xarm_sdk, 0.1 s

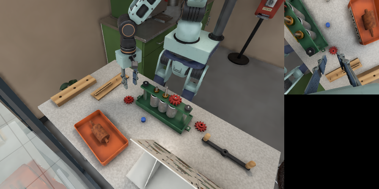R 445 -82 148, 0 1 -100, 95 -32 0, 42. Base. Camera 857 280 671, -55 -38 -75, -60 80 2
arm.set_servo_cartesian([445.2, -82.4, 148.0, -179.8, -0.3, 71.5])
arm.set_gripper_position(260)
base.move(0.0, 0.0, 0.0)

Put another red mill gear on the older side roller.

arm.set_servo_cartesian([447.3, -92.6, 96.0, -180.2, -0.2, 71.6])
